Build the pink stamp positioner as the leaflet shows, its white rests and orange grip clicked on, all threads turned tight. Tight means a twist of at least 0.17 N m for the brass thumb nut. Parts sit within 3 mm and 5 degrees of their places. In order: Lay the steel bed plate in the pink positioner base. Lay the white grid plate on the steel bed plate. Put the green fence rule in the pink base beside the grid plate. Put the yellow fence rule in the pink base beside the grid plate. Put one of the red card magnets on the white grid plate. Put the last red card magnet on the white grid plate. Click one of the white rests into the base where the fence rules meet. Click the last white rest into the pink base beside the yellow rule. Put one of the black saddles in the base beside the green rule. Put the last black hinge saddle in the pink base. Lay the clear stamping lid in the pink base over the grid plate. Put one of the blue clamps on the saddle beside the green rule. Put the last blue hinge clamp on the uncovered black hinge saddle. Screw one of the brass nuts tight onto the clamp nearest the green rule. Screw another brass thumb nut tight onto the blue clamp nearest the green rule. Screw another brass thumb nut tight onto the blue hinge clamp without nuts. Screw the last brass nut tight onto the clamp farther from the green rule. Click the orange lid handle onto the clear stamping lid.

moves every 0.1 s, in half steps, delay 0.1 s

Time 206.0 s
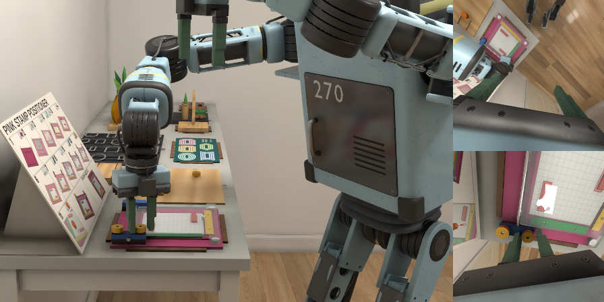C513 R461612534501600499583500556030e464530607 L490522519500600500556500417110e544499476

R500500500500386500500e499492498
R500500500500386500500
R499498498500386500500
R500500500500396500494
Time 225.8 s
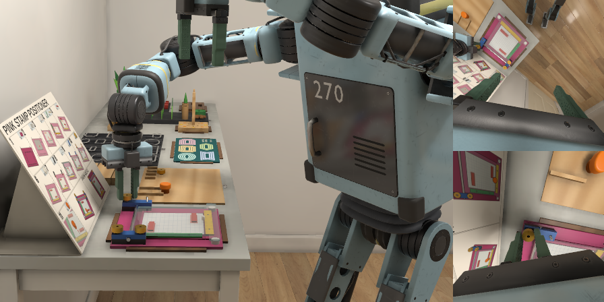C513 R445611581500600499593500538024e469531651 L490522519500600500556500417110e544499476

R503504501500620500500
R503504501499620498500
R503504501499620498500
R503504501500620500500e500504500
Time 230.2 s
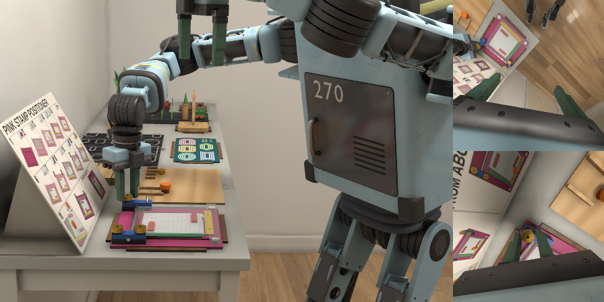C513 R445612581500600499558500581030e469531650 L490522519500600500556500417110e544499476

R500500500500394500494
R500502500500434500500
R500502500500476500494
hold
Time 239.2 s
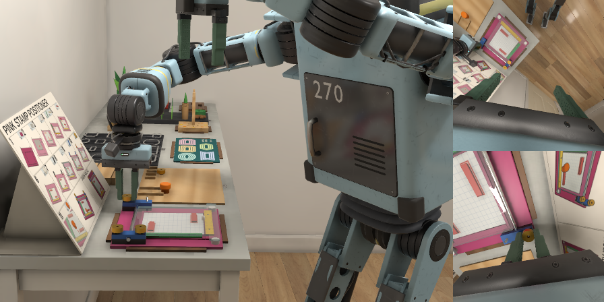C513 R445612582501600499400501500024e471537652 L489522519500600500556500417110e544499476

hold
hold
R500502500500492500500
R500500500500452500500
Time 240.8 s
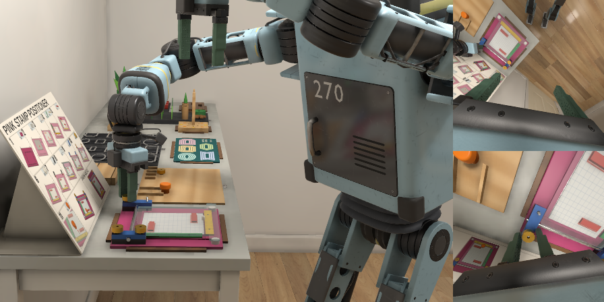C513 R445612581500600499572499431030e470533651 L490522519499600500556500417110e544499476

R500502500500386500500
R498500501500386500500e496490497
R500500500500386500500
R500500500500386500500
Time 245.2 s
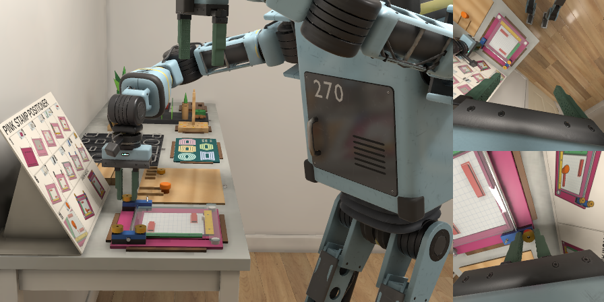C513 R445612581500600499400500500031e471537652 L489522519500600500556500417110e545499476

R500496500
R500492500
R501486502500498500500
R502478508502492499500
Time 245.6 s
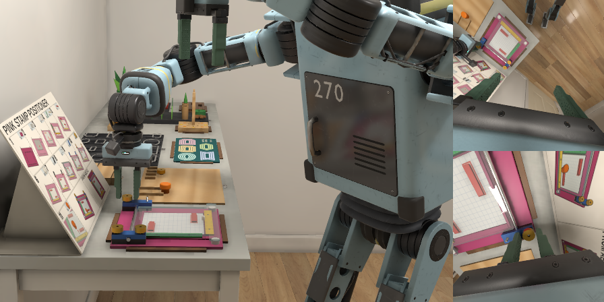C513 R445611582500600499400500500031e471537652 L489522519500600500556500417110e545499476

R503472523502482499500
R506474546500470500500
R508480570500454500500
R512490590499438498500
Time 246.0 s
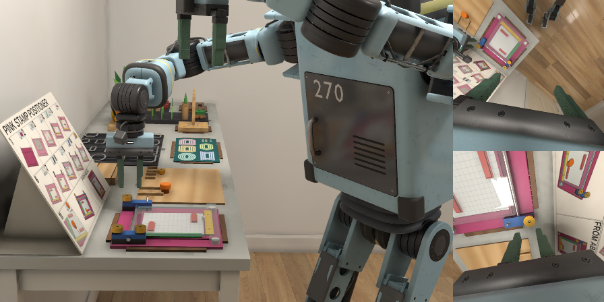C513 R446605589500600500402500482031e473534657 L489522519500600500556500417110e545499476

R513498601499430498500
R514502607500428500500
R514504607500426500500
R516508606502426499500
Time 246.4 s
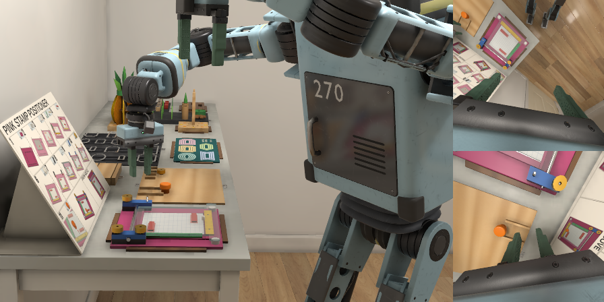C513 R448605611500600499424499435031e482527674 L489522519500600500556500417110e545499476

R514508607502426499500
R514508607500426500500
R516510606499428498500
R516512606502430499500e553468538
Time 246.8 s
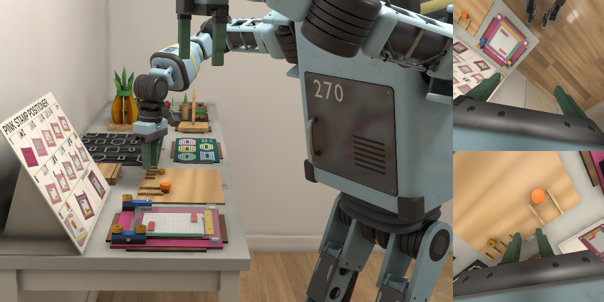C513 R452607635500600499470499405031e495518687 L489522519500600500556500417110e545499476

R512514599500438500500
R510516587500452500500
R508518570502468499500
R505516545502484499500
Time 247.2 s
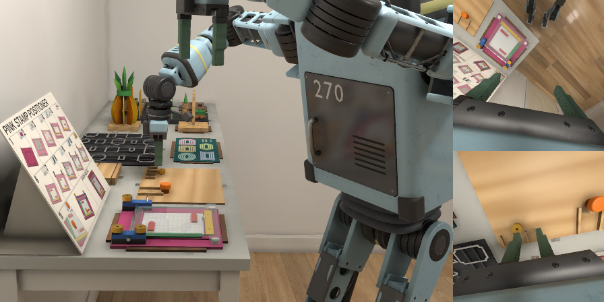C513 R454610655500600500510500401031e505512693 L490522519500600500556500417110e545499476

R503514523500494500500
R500508509
R501504502
hold
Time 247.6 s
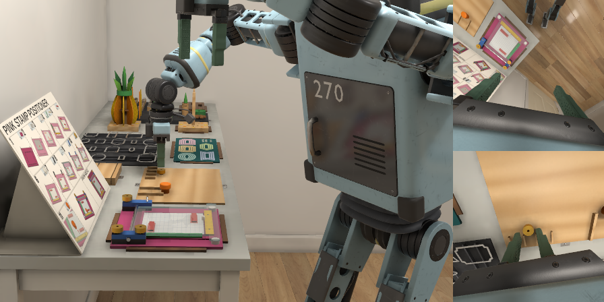C513 R455612660500600499515499401031e506511694 L489522519500600500556500417110e545499476

hold
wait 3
R500506500
R500512500500498500500
R501520502
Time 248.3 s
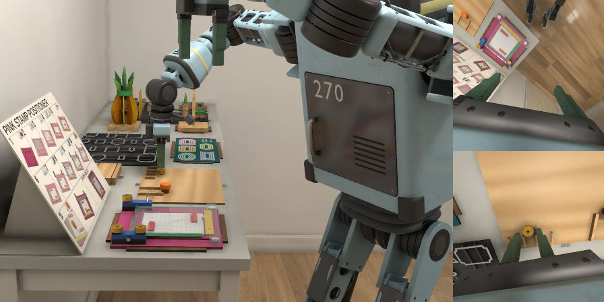C513 R455613659500600500515500401031e506511694 L490522519500600500556500417110e545499476

R501522502500498500500
R500518500
R498512501500500500494
hold
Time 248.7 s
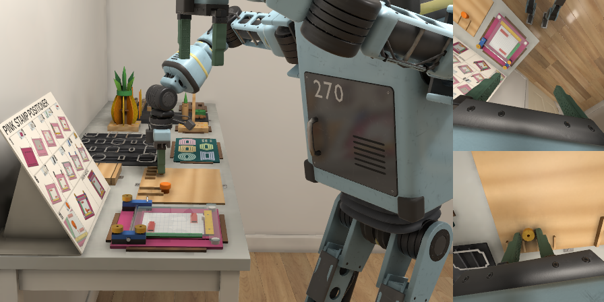C513 R455618660500600500516500401031e504513693 L489522519500600500556500417110e545499476

R500502500500500500494
R502500499500500500494
hold
R500500500500500500494
hold
R500494500
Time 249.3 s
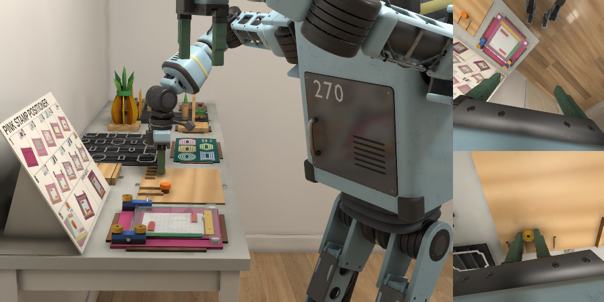C513 R455618660500600500516500401022e504513693 L490522519500600500556500417110e545499476

R499488498500498500500
R500480496500492500500
R499472489500482500500
R500468478500462500500
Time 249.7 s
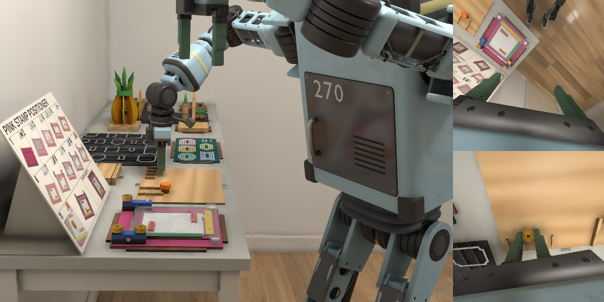C513 R455615659500600500520500402022e505512693 L489522519500600500556500417110e545499476

R502470463499440498500
R500476451499418498500
R501482441500404500500
R501488436500398500500
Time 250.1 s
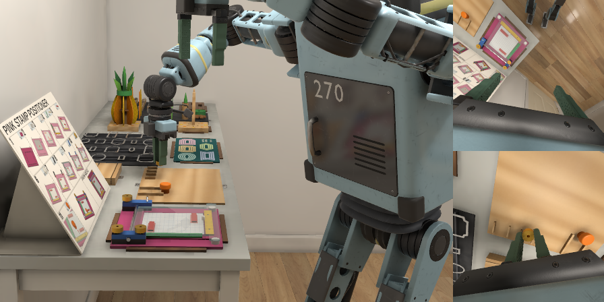C513 R455609650501600500566499425022e504512693 L490522519500600500556500417110e545499476

R501490436500396500500
R501490435500394500500
R502490434497394499500
R501492436497396499500
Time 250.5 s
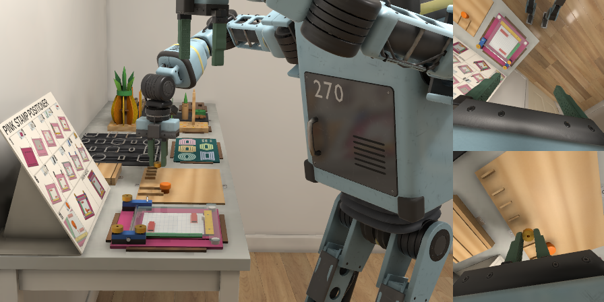C513 R455606636500600500600499494022e499515690 L490522519500600500556500417110e545499476

R501492435500394500500
R501492435501394502500
R501494435498394501500
R502494434500396500500
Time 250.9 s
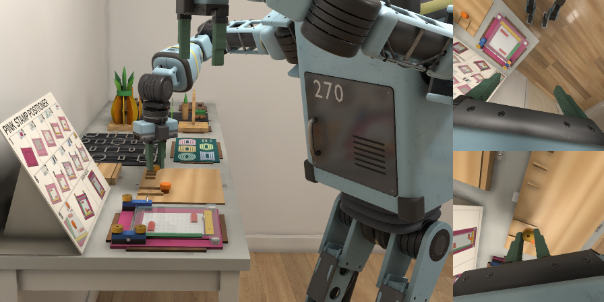C513 R456605622500600500574500567022e493520685 L489522519500600500556500417110e545499476

R502494434500394500500e463520463
R501494435500394500500e462514461
R499494436498396501500
R502498434500394500500
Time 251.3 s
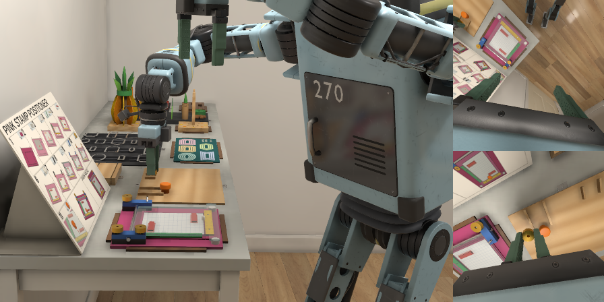C513 R456603608500600500504500600022e485525677 L489522519500600500556500417110e544499476

R501496432498394501500
R501498432500402500500
R502500434500412500500
R502506438500430500500
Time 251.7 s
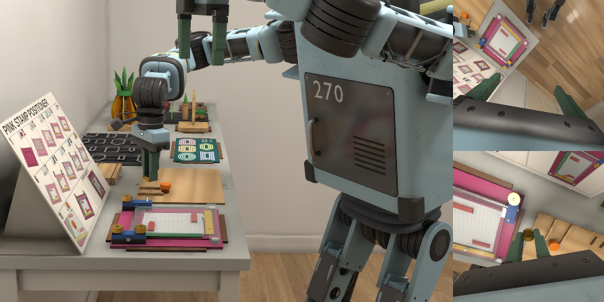C513 R457603593500600500434501575022e477529667 L490522519500600500556500417110e544499476

R501510448500452500500
R500514464500474500500
R501514479
R502512490498498501500
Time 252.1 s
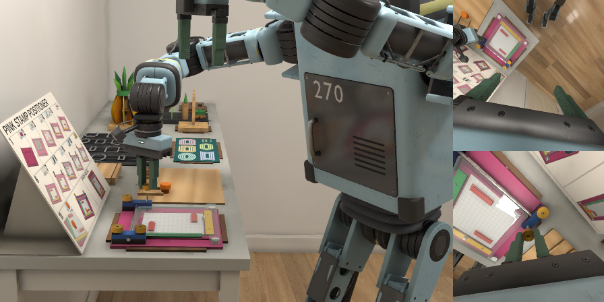C513 R457605583500600500414501551022e473533657 L489522519500600500556500417110e544499476

R501508497
R501504502500500500500
hold
R500500500
hold
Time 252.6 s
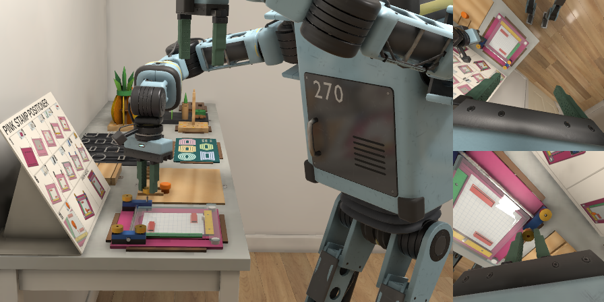C513 R457607582500600499414501551022e472534656 L489522519500600500556500417110e544499476

hold
R500502500500494500500
R498506501500486500500
R499510503500482500500
R499514503500484500500
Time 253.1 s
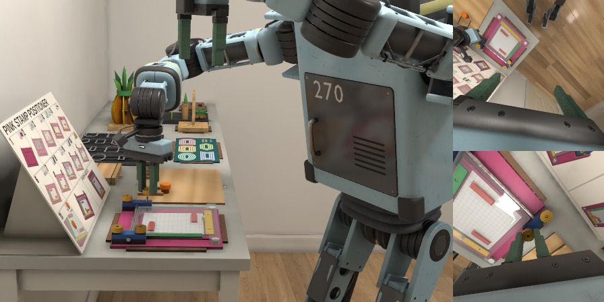C513 R457608582500600499411501545022e472534656 L490522519500600500556500417110e544499476

R498516501500490500500e498498496
R500516500500494500500
R502512499
R503510501500508500500
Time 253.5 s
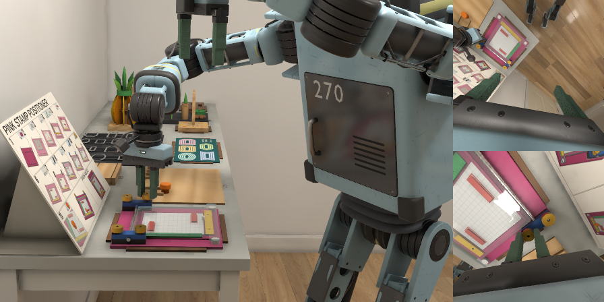C513 R457611583500600499408500538022e472534656 L490522519500600500556500417110e544499476

R500504500500550500500
R500504500499594498500
R500504500499614498500
R500504500500620500500
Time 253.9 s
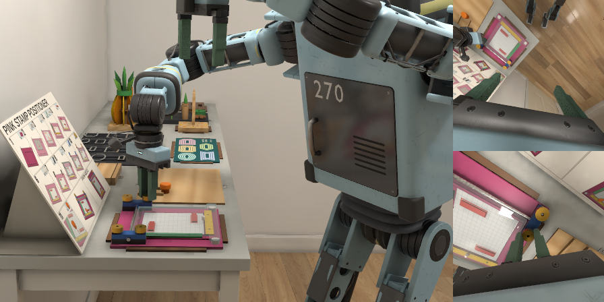C513 R457611583501600499434501575022e472536656 L490522519500600500556500417110e544499476

R500504500500620500500e503506501
R500504500500620500500
R500504500500620500500
R500504500500620500500
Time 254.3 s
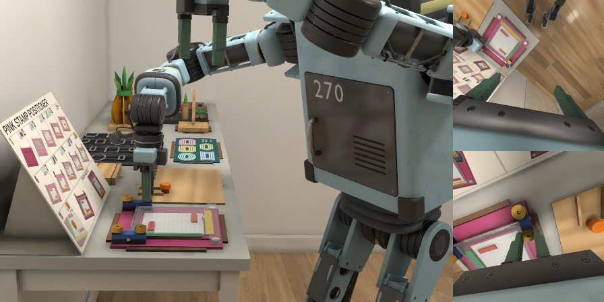C513 R457611582500600499517501599022e473537656 L490522519500600500556500417110e545499476

R501504502500620500500
R501504502500622500500e501504502
R501504502500620500500
R501504502499620498500
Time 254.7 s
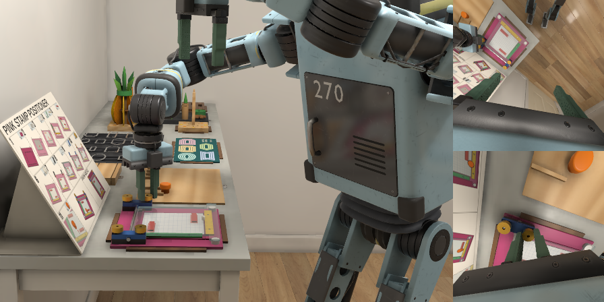C513 R457611582500600499587500549022e474539656 L489522519500600500556500417110e544499476

R501504502499620498500
R501504502500618500500
R503504501500618500500
R503504501499620498500e503506501
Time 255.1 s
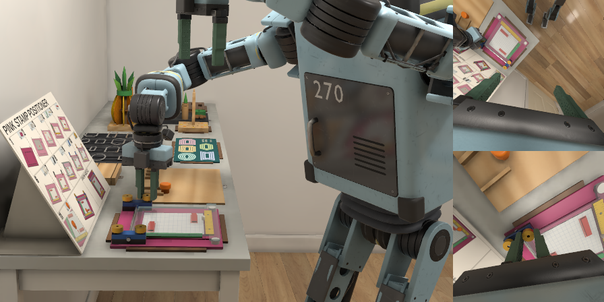C513 R456611582500600499593500464022e474541656 L490522519500600500556500417110e544499476

R503504501499622498500
R503504501499620498500
R503504501499620498500
R503504501499618498500
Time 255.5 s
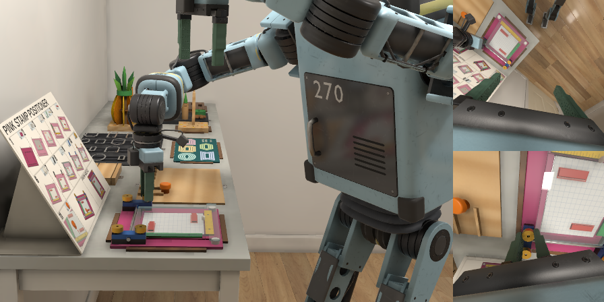C513 R456611582500600499529499404022e475543657 L489522519500600500556500417110e544499476

R503504501499618498500e504508500
R503504501499620498500
R504504498499620498500
R504504498499620498500
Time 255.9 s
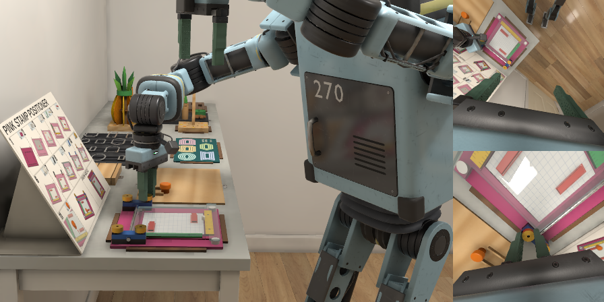C513 R456611583500600500445500416022e476545657 L490522519499600500556500417110e544499476

R504504498497620499500e505510502
R504504498498612501500
R502502499500570500500
hold
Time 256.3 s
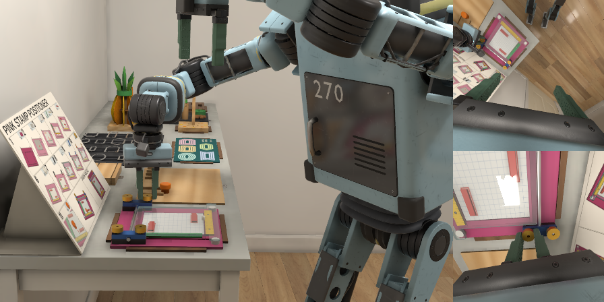C513 R456611583500600499401500483022e477548657 L489522519500600500556500417110e544499476

R502502499500506500500
hold
hold
R502504499499500498510
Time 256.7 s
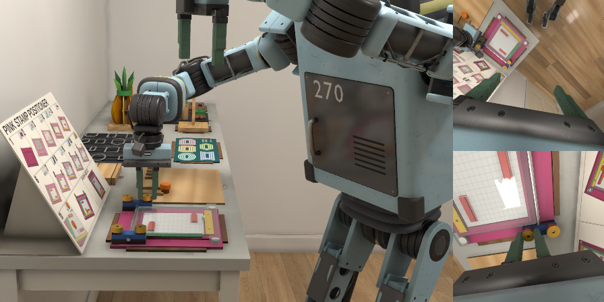C513 R456611583500600499401500488022e478548657 L489522519500600500556500417110e544499476

R502504499499500498508
R502502499500500500500
hold
R500500500500492500500
